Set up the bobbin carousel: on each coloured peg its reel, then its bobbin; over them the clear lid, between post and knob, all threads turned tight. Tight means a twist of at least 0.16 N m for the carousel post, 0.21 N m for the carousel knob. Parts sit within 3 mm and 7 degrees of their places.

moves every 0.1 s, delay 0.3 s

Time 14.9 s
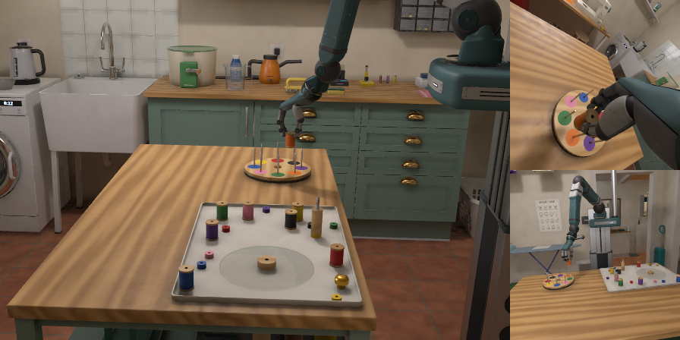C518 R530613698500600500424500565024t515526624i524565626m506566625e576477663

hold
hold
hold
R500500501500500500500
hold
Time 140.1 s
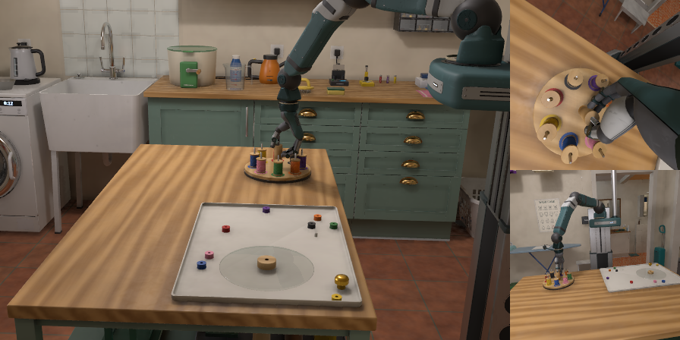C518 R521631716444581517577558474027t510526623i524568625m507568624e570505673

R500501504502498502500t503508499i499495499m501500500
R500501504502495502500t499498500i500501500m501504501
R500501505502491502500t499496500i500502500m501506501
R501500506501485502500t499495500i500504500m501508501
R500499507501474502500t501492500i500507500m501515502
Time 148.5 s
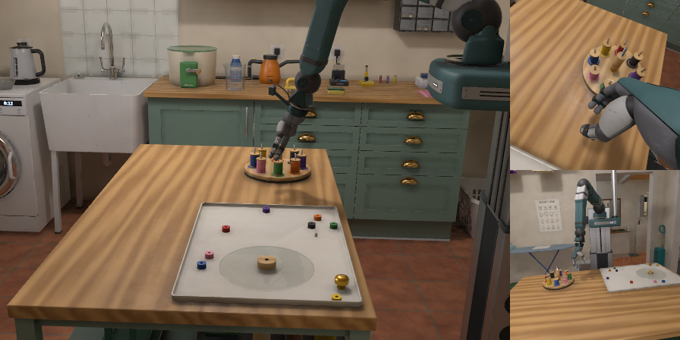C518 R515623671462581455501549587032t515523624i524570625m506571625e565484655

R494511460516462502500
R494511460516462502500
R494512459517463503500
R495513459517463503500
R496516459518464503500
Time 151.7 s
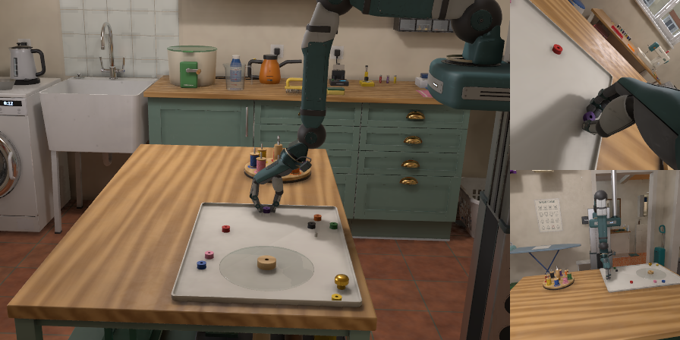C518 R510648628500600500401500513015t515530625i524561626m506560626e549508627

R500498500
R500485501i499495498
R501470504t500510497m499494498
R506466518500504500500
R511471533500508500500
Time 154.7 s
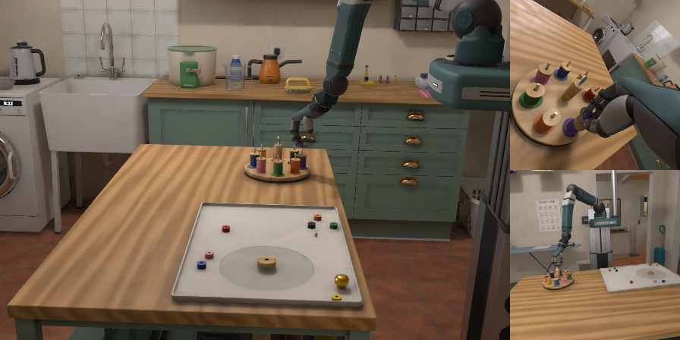C518 R540626717500600500434499575012t515533624i524562625m506559625e580489676

R500514500t499509498i499494498
R500515500
R500511500
hold
hold
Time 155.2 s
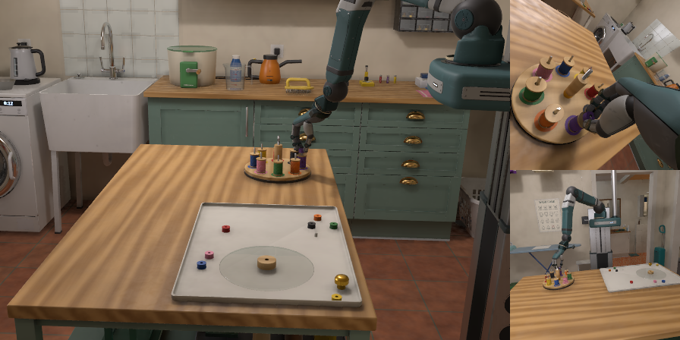C518 R540631717500600500434500575012t515533624i524561625m506559625e579493678

Rt500508498i499496499m501497499
Rt500503500i500499500m500499500
Rt500499500i500501500m500501500
Rt500497500i500503500m499503500
Rt500495500i500505500m500505500
Rt500494499i500508500m500509500
Rt501496500i500505501m501510501
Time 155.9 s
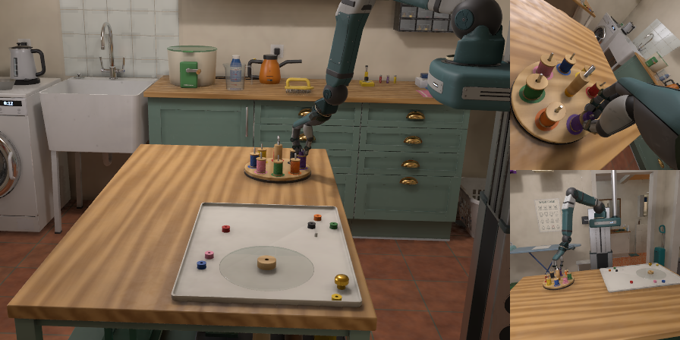C518 R540632717500600501434499575014t514531625i524561625m506559625e579496678

Ri500502501m501510501
Rt501500500m501504500
Rm500499500
Rm500497500
hold
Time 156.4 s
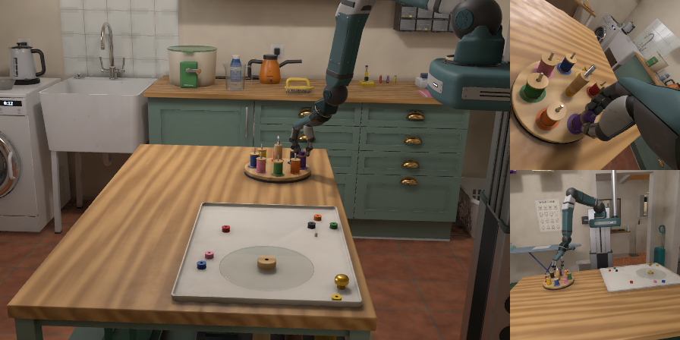C518 R540633717500600501434499575029t515525625i524569626m506569625e579496678

hold
R500482498t500498500i500502500m500502500
R501467493500499500500
R502470475500497500500t500498500
R503483456499494499500
R502495446500492499500
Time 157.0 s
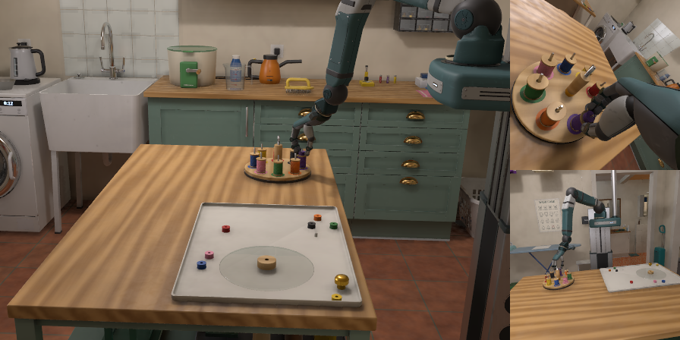C518 R540630717500600500434499575028t515525624i524568626m506568625e579493678

R502503443500491500500
R503508442500490500500
R503509442499490500500
R502509442499489500500
R502510442500488500500
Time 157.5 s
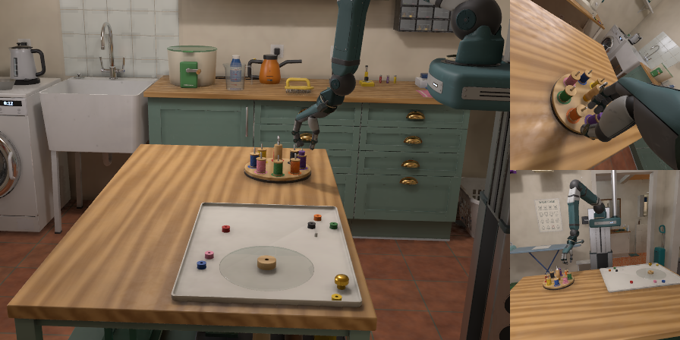C518 R541622695500600501426499567031t515524624i524570626m506570625e576483668

R502510442500487500500
R502510442499487500500
R502510442499486500500
R502510442499485500500
R503510442500484500500
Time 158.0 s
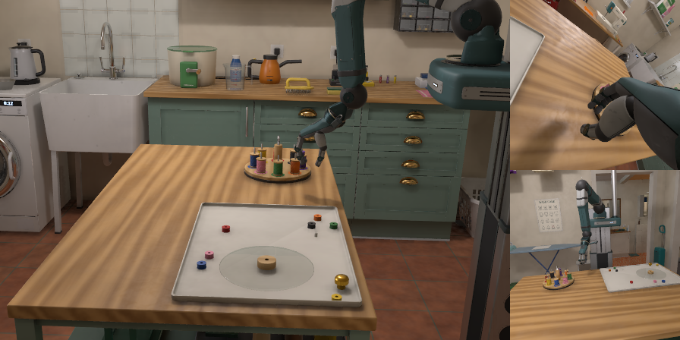C518 R543627665500600501413499550032t515523624i524570626m506570625e565486656

R503511441500483500500
R502514442499483500500
R502518445499484500500
R502521457499488500500
R501522472499492500500
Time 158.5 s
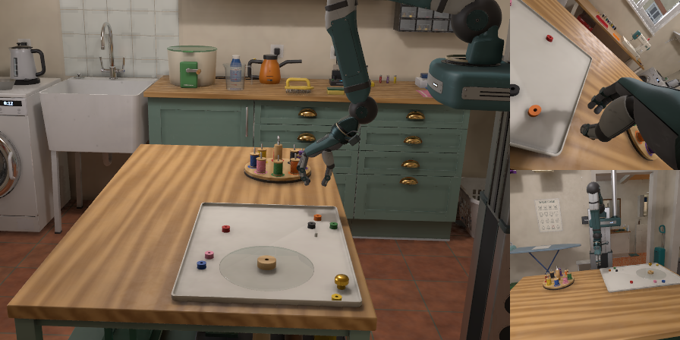C518 R544632635500600501403500524032t515523624i524570626m506570625e554494637

R500514486
R500505494500498500500
R500500498
hold
hold
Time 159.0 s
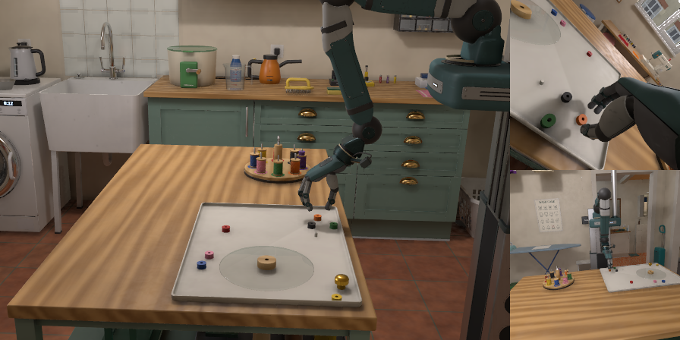C518 R545642617500600500400500505032t515523624i524570626m506570625e549505620

hold
R500507500
R500514500
R499516500
R499513500
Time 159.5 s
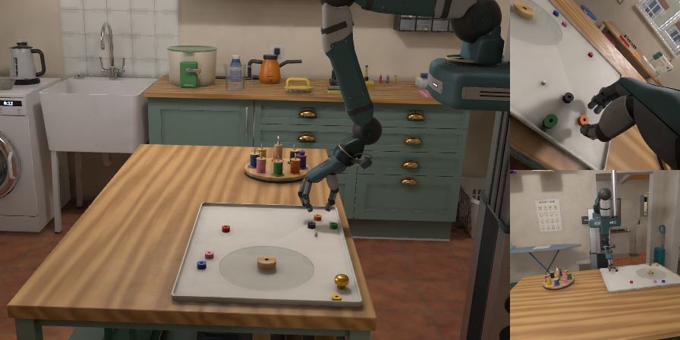C518 R545642616500600500400500504032t515523624i524570626m506570625e549505620

R501507500
R501502500
hold
hold
Rt500505500i500494500m500495500
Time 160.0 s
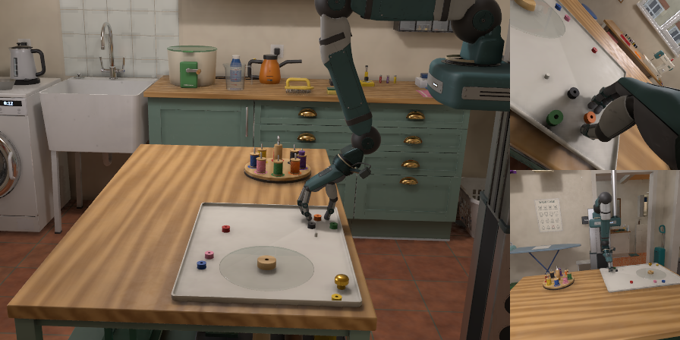C518 R544648616500600500400500504032t515523624i524570626m506570625e548511620

hold
Rt500505500i500493500m500495500
Rt500504500i500493499m500495500
Rt500504500i500493499m500495500
Rt500504500i500493500m500495500
Rt500504500m500495500
Rt500501499i499500499m500499499
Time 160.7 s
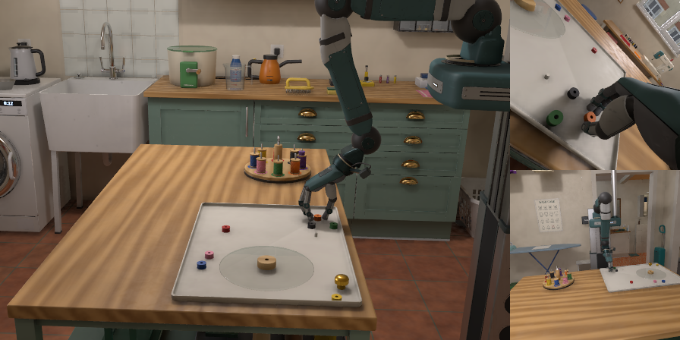C518 R544648616500600500400500504020t515529624i524564626m506565625e548511620

Rt500506498i499499498m500498498
Rt501510497i499497498m500497498
R500491501t501511497i499496499m500496498
R499475502500501500500
R498465512500504500500i499495499
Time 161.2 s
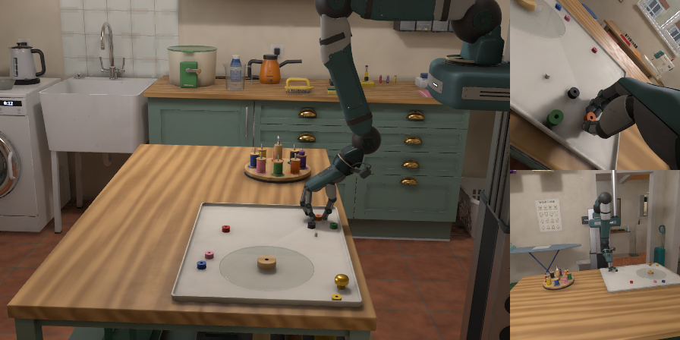C518 R545648616500600500400500504015t515530624i524559625m506561625e548511620

R496467530500510500500t500509498m499495499
R494474545500514500500m499495498
R492482552500515500500
R492487555500516500500
R493489556500515500500
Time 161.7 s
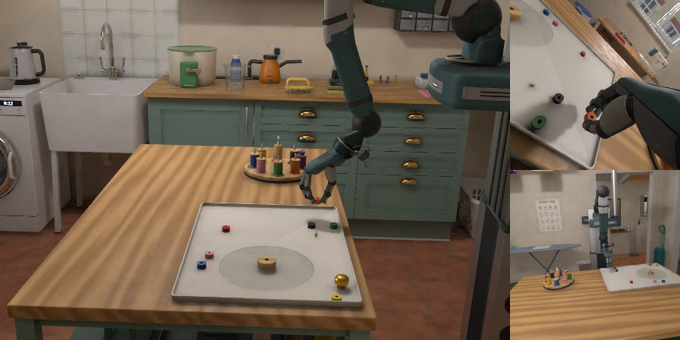C518 R544636622500600500401500511013t515532624i524559625m506561625e551498625

R493490557501514500500
R493491557501514500500
R493491557500513500500
R493490557500512500500
R493490557501512500500
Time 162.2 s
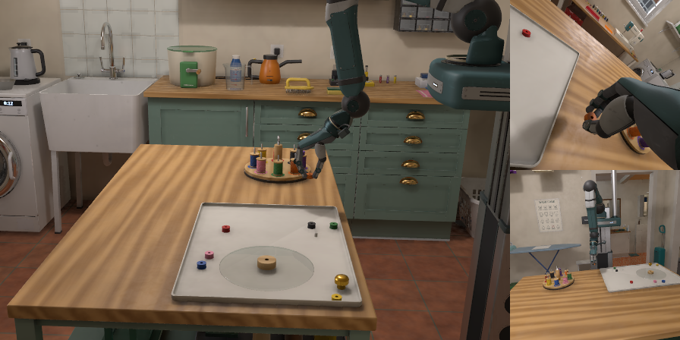C518 R540629650500600500407500538013t515532624i524559625m506561625e559488646

R494491557501511500500
R494492557501510500500
R494495557501509500500
R495500550500508500500
R496507539500506500500
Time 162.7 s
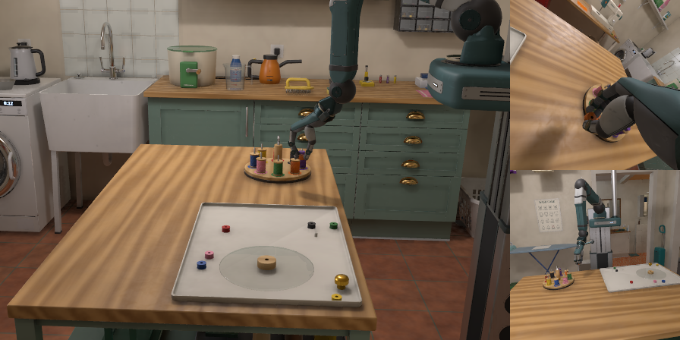C518 R536624679500600500418500558013t515532624i524559625m506561625e569484661

R498509525501504500500
R500505511
hold
hold
R500500500
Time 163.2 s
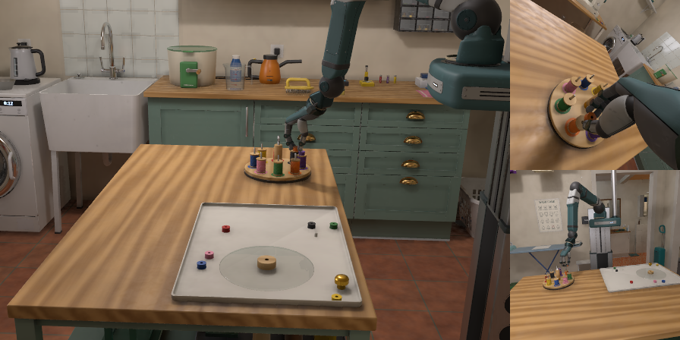C518 R534625702500600500426500568013t515532624i524559625m506561625e575487670

R499502500500500500500
R499504500
R500506499
R500508499
R500511500
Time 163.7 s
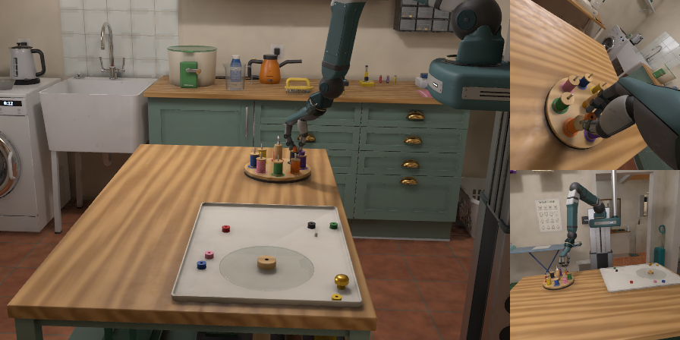C518 R534626703500600500427500568013t515532624i524559625m506561625e575488670

R500515500
R500514500
R500507500m500496499
hold
hold
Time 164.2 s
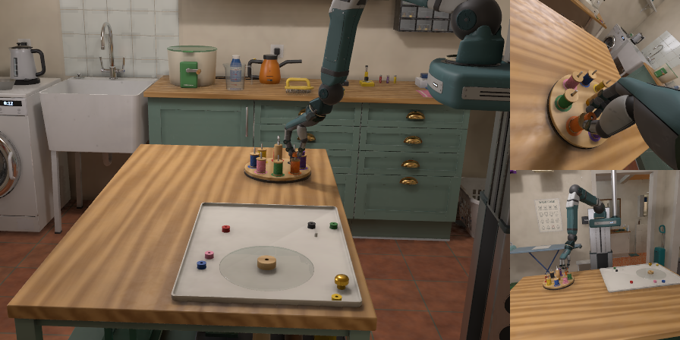C518 R534631703500600500427500568013t515532624i524559625m506561625e573493671

hold
Rt500505499i500498499m500498499
Rt500501500i500501500m500501500
Rt500498500i500502500m500502500
Rt500496500i500504500m500504500
Rt500494500i500509500m500506500
Rm500507500
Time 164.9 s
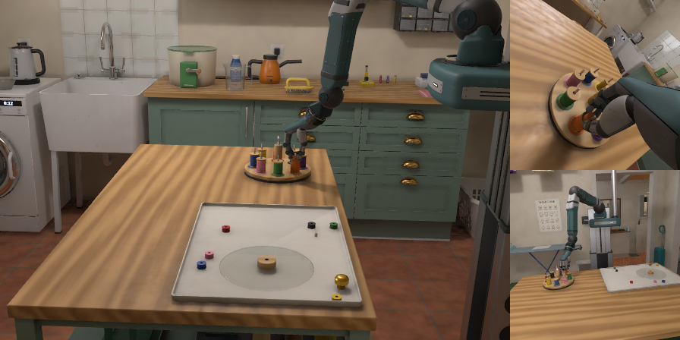C518 R534632703500600500427500568014t515531624i524559625m506561625e573494672

Rt501498500i500505500m501507501
Rm501503500
Rm500499500
Rm500498500
hold
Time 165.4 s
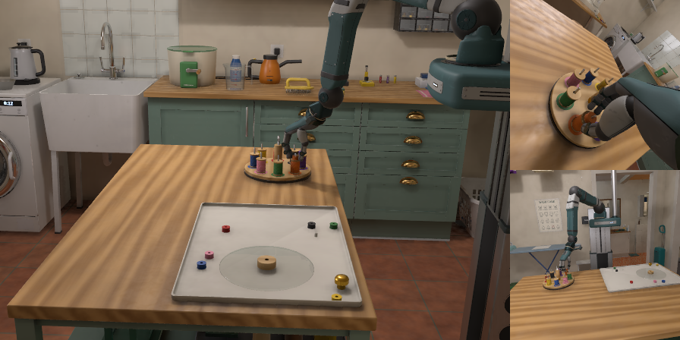C518 R534633703500600500427500568028t515525624i524568625m506569625e573495672

hold
R500482499t500498500i500502500m500502500
R500467494500499500500
R503470475500496500500i500502500
R504483456500493500500
R503496446500490499500
R503503443500489499500
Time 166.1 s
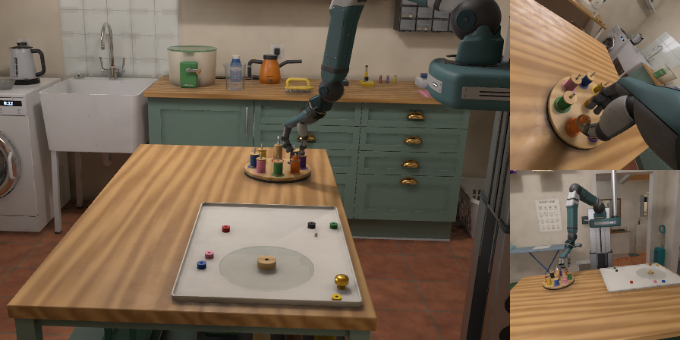C518 R533626702500600500426500567030t515524624i524569625m506569625e574488670

R504507443499489500500
R504509442499489500500
R503510442499488500500
R503510442500487500500
R503510442500486500500
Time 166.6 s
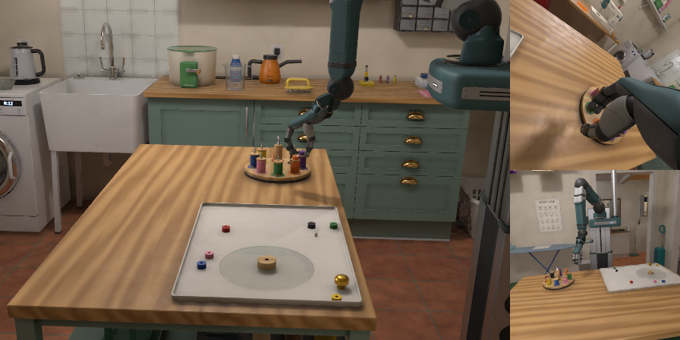C518 R536623675500600501416500554031t515524624i524570625m506570625e568482658

R503509442499486500500
R504509441499485500500
R503510441500484500500
R504511442499484500500
R504512442499484500500
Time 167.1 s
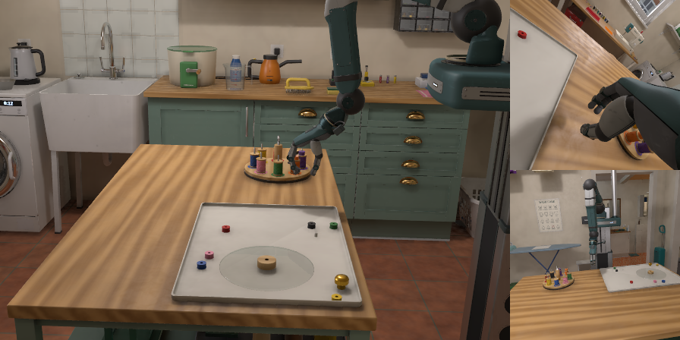C518 R537628646500600501405500532031t515524624i524570625m506570625e558487642

R504514442499484500500
R503517445499484500500
R502520458500488500500
R502522472500492500500
R501515486499496500500
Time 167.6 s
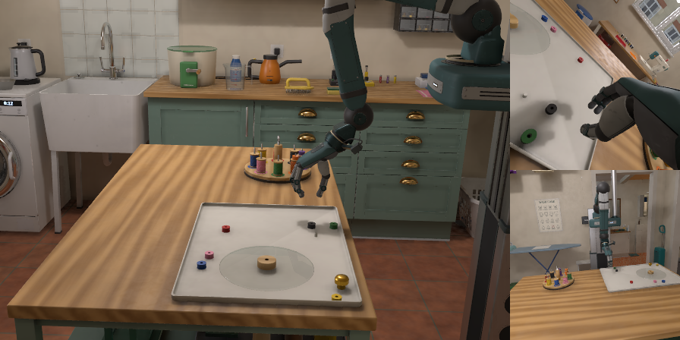C518 R539634616500600501400500503031t515524624i524570625m506570625e551495619

R501505495
R500500498
hold
hold
hold
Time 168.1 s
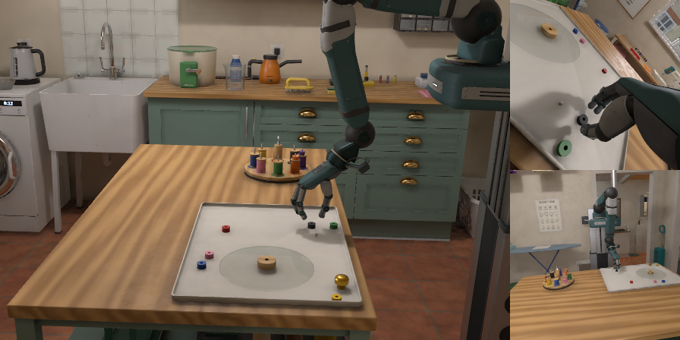C518 R540642603500600500401500490031t515524624i524570625m506570625e549503608

R500507500
R500514500
R500516500
R499512500
R500507500
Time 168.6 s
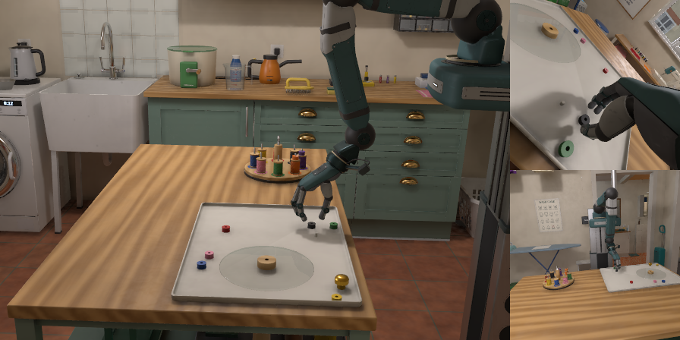C518 R540644603500600500401500490031t515524624i524570625m506570625e549504608

hold
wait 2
Rt500505500i500496500m500495500
hold
Rt500505500i500496500m500495500
Rt500505500i500496500m500495500
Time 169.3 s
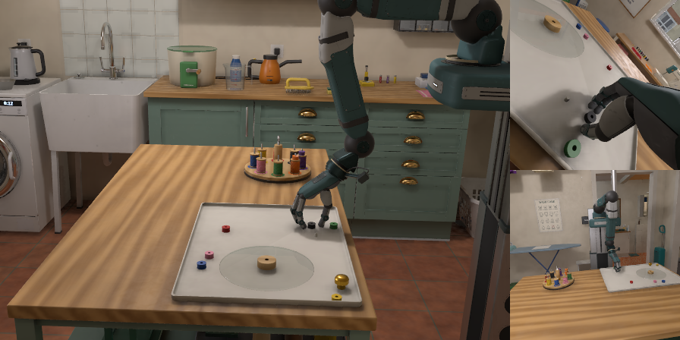C518 R539648603500600500401500490031t515524624i524570625m506570625e548510608

Rt500505500i500496500m500495500
Rt500505500i500496500m500495500
Rt500505500i500495500m500495500
Rt500501500i500496500m500500499
Ri500495500m500500499
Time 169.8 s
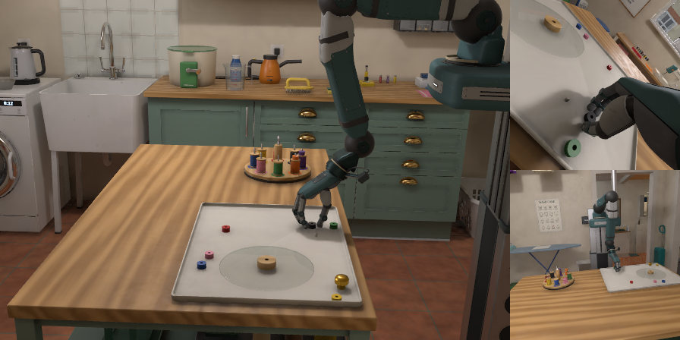C518 R540648603500600500401500490019t515529625i524564625m506563625e549509608

Ri500495500
Rt500506499i499499500m500497500
Rt501511497i499498499m500495499
Rt501515496i499497498m500494498
hold
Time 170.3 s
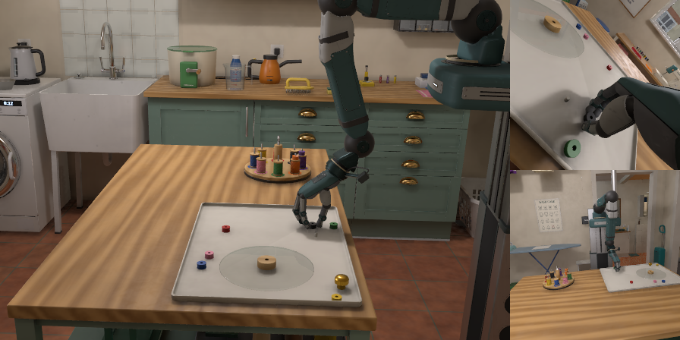C518 R539648603500600500401500490016t515529625i524559626m506561625e549509608

R500491501i499496498
R500474501t501512497
R499464512500504501500
R498467532500509500500
R497476547500514500500
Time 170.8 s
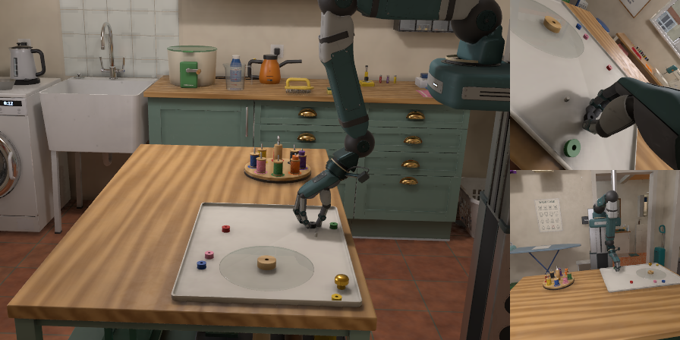C518 R540647603500600500401500490013t515532625i524559625m507561625e549508608

R497483555500516500500
R497488558500517500500
R497491558500517500500
R497493559500516500500
R497494561501516500500
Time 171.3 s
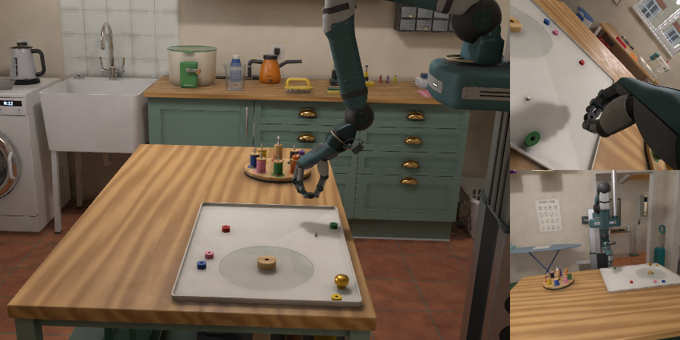C518 R539632620500600500400500508013t515532625i524559625m507561625e552493623

R497494561501515500500
R498494560500515500500m499493497
R498494560500514500500
R497494561501513500500
R498494560501512500500
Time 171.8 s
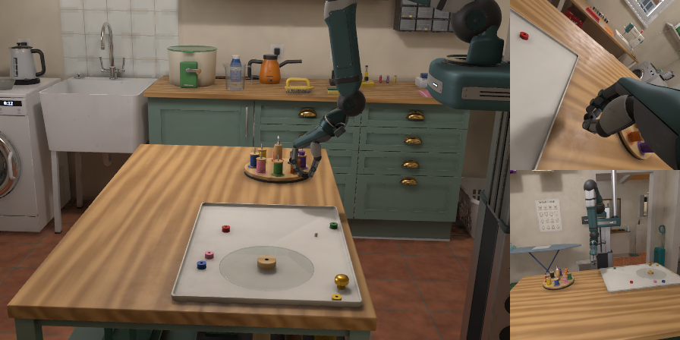C518 R537628650500600500407500537013t515532625i524559625m507561625e559488646

R498494560500512500500
R498494560500511500500
R498494560500510500500
R499494559500510500500
R499495559501509500500
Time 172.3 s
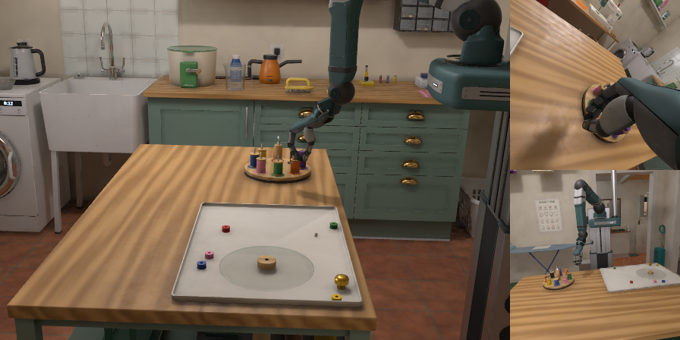C518 R536625681500600500419500559013t515532625i524559625m506561625e569485662

R498496559501508500500
R498499558501508500500
R498503552500507500500
R499508541500505500500
R500509527501503500500
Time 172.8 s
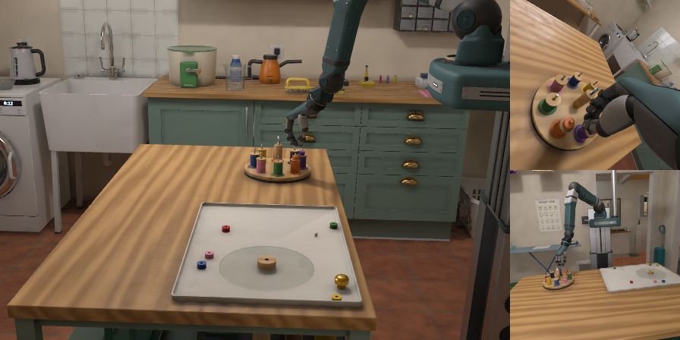C518 R535623712500600500431500572013t515532625i524559625m506561625e578487673

R501505512t500511497
hold
hold
hold
R500502500
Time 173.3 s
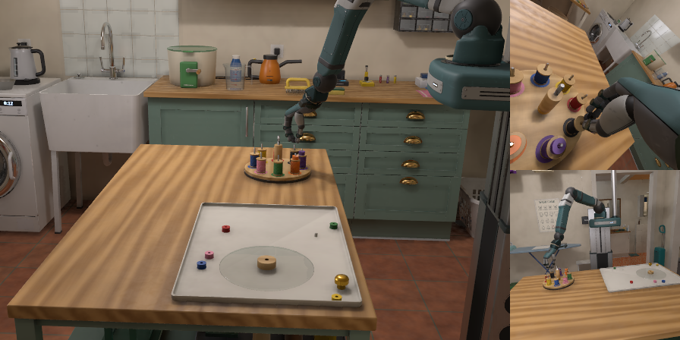C518 R534626731500600500437500577013t515532625i524559625m506561625e581495679

R500505499
R500507499
R500510499
R500514500
R500516500
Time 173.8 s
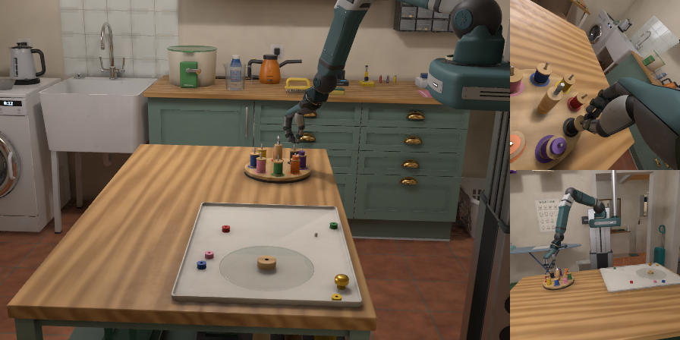C518 R534626731500600500436500577013t515532625i524559625m506561625e581495680

R500510500
R500503500
hold
hold
Rt500505499i500498500m500496499
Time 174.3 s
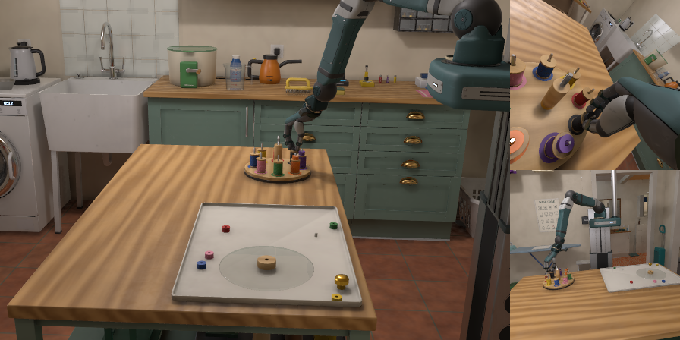C518 R534632730500600500436500577013t515532625i524559625m506561625e580501681

Rt499500500i500499500m500499500
Rt500498500i500502500m500502500
Rt500496500i500504500m500504500
Rt500494500i500508500m500507500
Rt500495499m500508500
Rt500498499m500507500
Rm500503500
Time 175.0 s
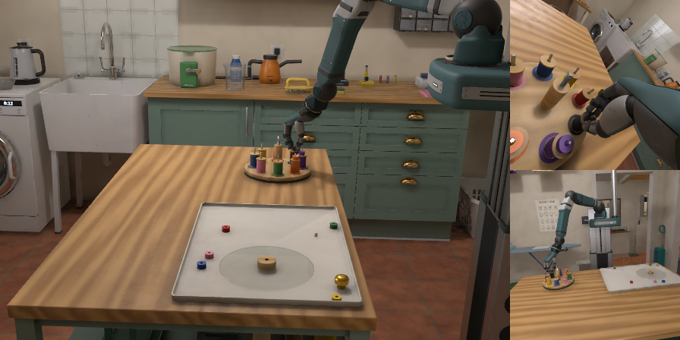C518 R534633730500600500436500577017t515529625i524561625m506562625e580501681

Rm500499500
hold
hold
R500484500t500498500i500503500m500502500
R500467498m500502500
R498457492500499500500
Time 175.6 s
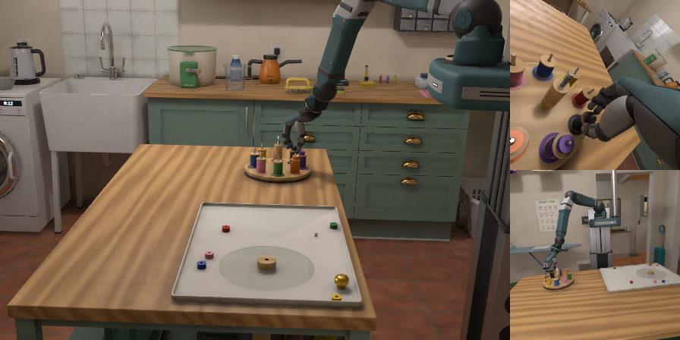C518 R534633730500600500436500577028t515525624i524568625m506569625e580501681

R494459482500497500500
R488472468500494499500
R484488456500492499500
R482498449500490500500
R482503448500490500500
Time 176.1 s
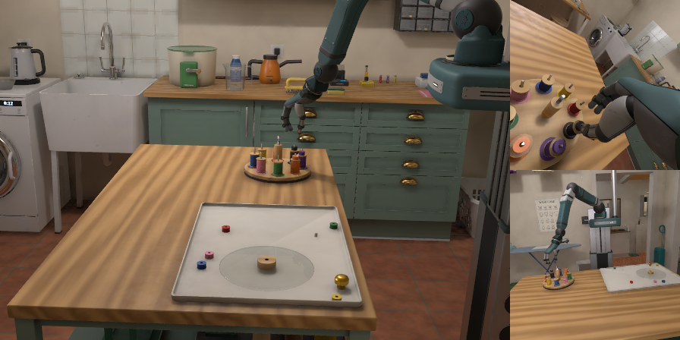C518 R533615725499600501434499575032t515524624i524570625m506570625e582486676

R482506448499490500500
R481508448499490500500
R481508447499489500500
R481509447500489500500
R481509448500489500500
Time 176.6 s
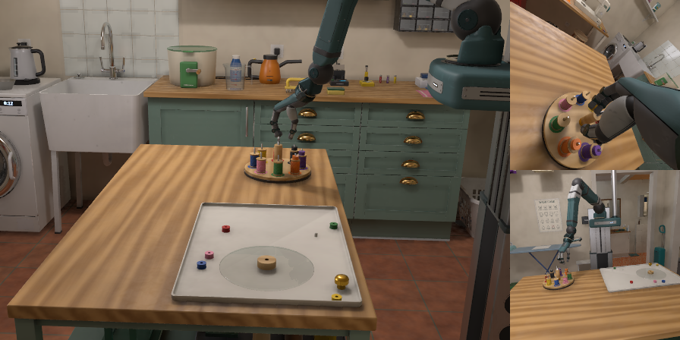C518 R523615699500600501422499562032t515523624i524571625m506570625e574481665

R481510448499489500500
R481510447499488500500
R482510447500488500500
R482509447500488500500
R482509447500489500500
